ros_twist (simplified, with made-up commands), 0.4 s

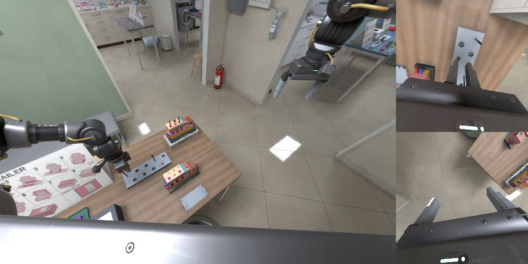R 560 -337 1316, 0 0 -100, 0 100 0, 110. L 393 383 958, 0 0 -100, 80 61 0, 18. Base. Camera 126 3 1620, 62 3 -78, 4 -100 0

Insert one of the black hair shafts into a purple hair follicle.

right_twist: {linear: {x: 0.000, y: 0.000, z: 0.000}, angular: {x: 0.00, y: 0.00, z: 0.00}}
right_gripper: {position: 0.110}
left_twist: {linear: {x: 0.006, y: 0.131, z: -0.028}, angular: {x: 0.00, y: 0.00, z: 0.00}}
left_gripper: {position: 0.018}
cmd_vel: {linear: {x: 0.000, y: 0.000}, angular: {z: 0.000}}
